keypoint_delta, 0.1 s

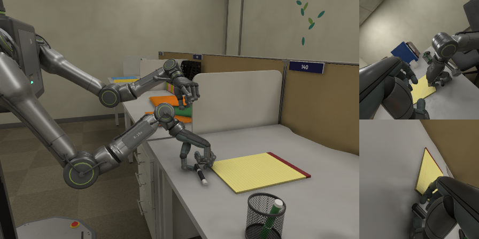R 68 439 809, 8 93 -35, 99 -2 16, 20, tips 19 29 127, 20 83 129, 7 52 89, -12 48 79, -26 47 71. L 27 258 1009, 18 91 -36, -34 40 85, 24, tips 19 -27 128, 20 -85 130, 7 -52 88, -12 -47 79, -25 -46 71. Camera 437, 0 29 96, 100 1 0

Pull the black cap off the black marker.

R501505501502498499491500497t501504501i500496501m500500501r500501500l500500499 L501501500500500501501500501t500500500i500499500m500500500r500500500l500500500
